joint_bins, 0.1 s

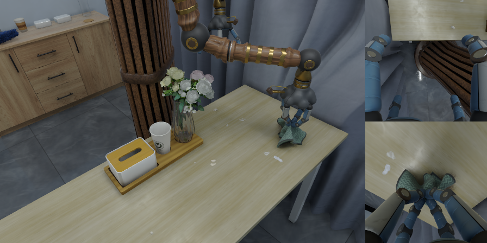R joints -38 7 42 81 -5 -87 -48, 576 -228 101, -1 0 -100, 71 71 -1, 6, tips 0 -11 179, 8 -1 178, -2 14 180, -16 0 179. L joints -36 -50 15 134 25 -75 119, 225 191 223, 6 -29 -96, 11 -95 29, 195, tips 0 110 179, 110 0 179, 0 -110 179, -110 0 179. Torso joints 659. Base. Camera 351 -1127 806, -21 75 -63, 97 22 -6

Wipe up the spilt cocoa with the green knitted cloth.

126 131 135 115 125 139 125 0 128 128 128 128 128 128 128 128 128 128 128 128 128 128 128 128 128 128 128 255 128 128 128 128 128 128 128 128 128 128 128 128 128 128 128 128
